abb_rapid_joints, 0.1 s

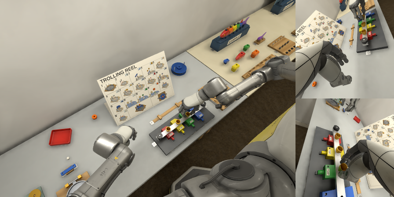R joints 32 48 -74 128 25 -53 30, 435 -65 83, 0 -1 -100, 50 87 -1, 19, tips 15 31 134, 26 67 135, 7 66 135, -11 47 61. L joints 49 84 -88 127 57 -19 6, 475 297 131, 0 0 -100, -50 87 0, 40, tips 14 -22 134, 26 -78 136, 7 -79 135, -11 -43 71. Torso joints 865. Base. Camera 157 421 952, 47 -35 -81, -60 -80 -1
T_ROB_R: MoveAbsJ [32.4,47.8,-74.0,127.8,25.3,-53.5,29.7], vmax, fine, tool0;
T_ROB_R: g_MoveTo 18.9;
T_ROB_R: Set_thumb [15.4,31.4,134.4];
T_ROB_R: Set_index [25.7,66.9,135.1];
T_ROB_R: Set_middle [6.7,66.1,134.9];
T_ROB_R: Set_ring [-10.9,46.7,60.5];
T_ROB_L: MoveAbsJ [48.8,83.7,-88.4,126.9,57.5,-19.4,6.4], vmax, fine, tool0;
T_ROB_L: g_MoveTo 40.1;
T_ROB_L: Set_thumb [14.0,-22.4,133.9];
T_ROB_L: Set_index [25.9,-78.3,135.7];
T_ROB_L: Set_middle [7.0,-79.1,134.8];
T_ROB_L: Set_ring [-11.1,-43.4,70.8];
Set_torso [864.9];
Set_base [0.0,0.0,0.0];

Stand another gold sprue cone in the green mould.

T_ROB_R: MoveAbsJ [31.9,47.5,-74.2,126.9,24.8,-52.9,29.4], vmax, fine, tool0;
T_ROB_R: g_MoveTo 3.9;
T_ROB_R: Set_thumb [13.4,42.4,131.4];
T_ROB_R: Set_index [25.0,63.1,134.1];
T_ROB_R: Set_middle [6.5,60.4,132.5];
T_ROB_R: Set_ring [-10.9,46.2,60.4];
T_ROB_L: g_MoveTo 40.4;
T_ROB_L: Set_thumb [13.7,-22.3,133.8];
T_ROB_L: Set_index [25.6,-78.8,135.7];
T_ROB_L: Set_middle [6.9,-79.2,134.8];
T_ROB_L: Set_ring [-11.1,-43.8,70.5];
Set_base [0.2,0.2,0.0];
